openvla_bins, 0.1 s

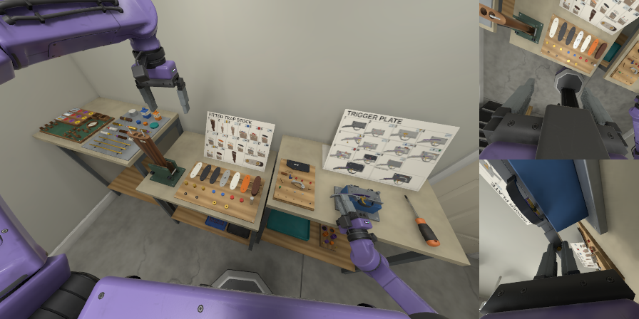R 408 156 637, 2 -76 64, -31 61 73, 14. L -215 -161 492, 0 64 77, 100 7 -6, 94. Base. Camera 1530, 0 -64 -77

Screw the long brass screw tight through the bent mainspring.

128 128 128 128 143 115 62 128 128 128 128 128 128 255 128 128 128
